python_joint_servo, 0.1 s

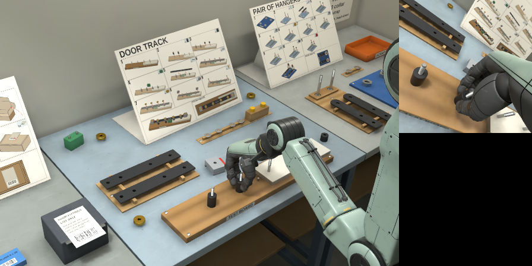R joints 0 -8 120 2 -74 -3, 513 22 902, 0 0 -100, 100 4 0, 14, tips 19 39 148, 31 71 150, 7 73 150, -14 52 67. Torso joints 736. Base. Camera -361 664 1812, 71 -41 -57, -48 -88 4
arm.servo_j([0.008, -0.143, 2.088, 0.033, -1.298, -0.050])
arm.gripper.move(0.014)
arm.move_thumb(0.019, 0.039, 0.148)
arm.move_index(0.031, 0.071, 0.150)
arm.move_middle(0.007, 0.073, 0.150)
arm.move_ring(-0.014, 0.052, 0.067)
torso.move(0.736)
base.move(0.000, 0.000, 0.000)

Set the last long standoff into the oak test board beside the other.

arm.servo_j([0.008, -0.143, 2.087, 0.033, -1.297, -0.050])
arm.gripper.move(0.015)
arm.move_thumb(0.019, 0.038, 0.148)
